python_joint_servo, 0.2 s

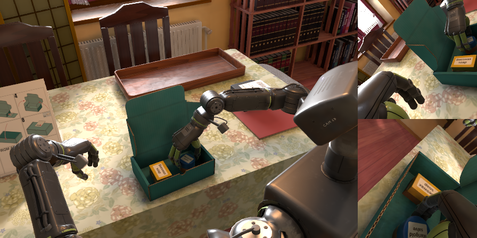R joints 81 25 -78 93 88 -62 -10, 479 27 793, 1 0 -100, 25 97 0, 48, tips 15 13 124, 24 76 125, 6 76 125, -11 43 56, -22 42 51. L joints 80 63 -53 78 111 -82 -40, 525 341 927, 9 -15 -99, -54 82 -17, 28, tips 15 -26 124, 24 -69 125, 6 -68 125, -10 -40 66, -21 -39 59. Torso joints 233. Base. Camera -143 529 1544, 64 -50 -58, -63 -77 -5
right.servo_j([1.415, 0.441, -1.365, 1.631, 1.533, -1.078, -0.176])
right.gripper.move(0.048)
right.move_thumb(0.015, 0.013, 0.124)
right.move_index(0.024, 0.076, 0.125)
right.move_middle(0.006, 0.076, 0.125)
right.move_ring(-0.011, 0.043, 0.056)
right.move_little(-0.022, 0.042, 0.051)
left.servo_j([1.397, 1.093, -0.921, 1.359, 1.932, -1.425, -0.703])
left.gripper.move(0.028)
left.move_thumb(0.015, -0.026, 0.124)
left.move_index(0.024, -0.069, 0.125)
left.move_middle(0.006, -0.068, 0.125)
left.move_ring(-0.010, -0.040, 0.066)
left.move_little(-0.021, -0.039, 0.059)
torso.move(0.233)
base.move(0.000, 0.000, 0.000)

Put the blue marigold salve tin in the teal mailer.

right.servo_j([1.413, 0.442, -1.367, 1.632, 1.533, -1.078, -0.176])
right.gripper.move(0.054)
right.move_thumb(0.015, 0.009, 0.124)
right.move_index(0.024, 0.080, 0.125)
right.move_middle(0.006, 0.080, 0.125)
left.move_index(0.024, -0.068, 0.125)
left.move_little(-0.021, -0.040, 0.059)
